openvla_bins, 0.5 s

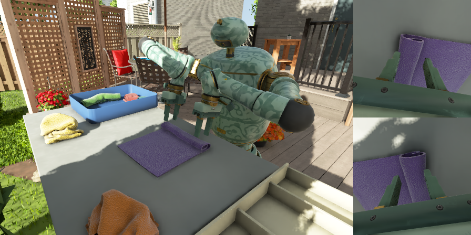R -27 2 932, -17 95 27, 70 -7 71, 45. L 99 61 798, -19 94 28, -74 5 -67, 45. Base. Camera 1232, 1 -92 -39

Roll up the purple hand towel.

131 143 138 134 130 122 110 132 143 136 134 130 123 109 128 128 128
